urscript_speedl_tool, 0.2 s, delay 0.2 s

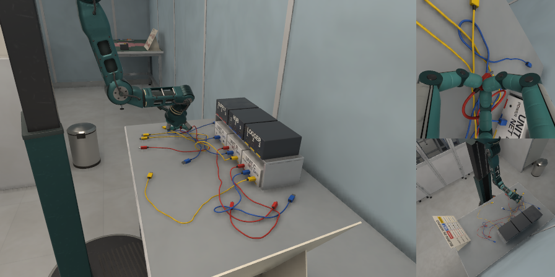R -110 532 1263, 14 72 68, 86 -42 27, 6, tips 0 -15 136, 4 2 134, -13 8 136. Base. Camera 596, 1 42 91, 100 -3 0

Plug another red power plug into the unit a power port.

speedl(in_tool([-0.035, 0.076, 0.047, -0.46, -0.43, 0.94]), a=5)
rq_move(255)
set_thumb([0.000, 0.000, 0.000])
set_index([0.000, 0.000, 0.000])
set_middle([0.000, 0.000, 0.000])
set_base([0.000, 0.000, 0.00])
